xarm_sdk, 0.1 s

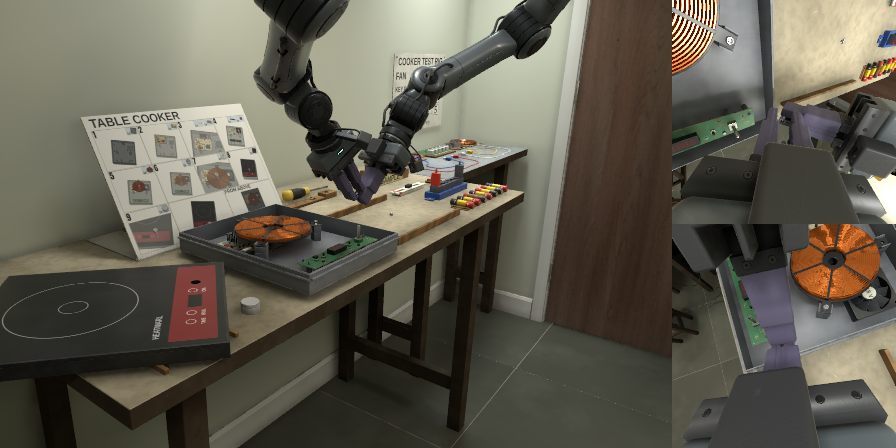R 347 133 910, 2 64 -77, 100 -3 0, 3. L 349 158 928, -2 -57 -82, -3 -82 57, 17. Base. Camera -396 927 1195, 68 -66 -30, -69 -72 2
right.set_servo_cartesian([346.9, 132.7, 910.1, -179.9, -39.9, 88.5])
right.set_gripper_position(24)
left.set_servo_cartesian([349.1, 157.7, 927.7, 145.2, -0.1, -1.7])
left.set_gripper_position(158)
base.move(0.0, 0.0, 0.0)

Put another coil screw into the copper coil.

right.set_servo_cartesian([346.9, 133.1, 910.4, -179.9, -40.0, 88.5])
right.set_gripper_position(0)
left.set_servo_cartesian([349.1, 157.7, 926.7, 145.3, -0.1, -1.7])
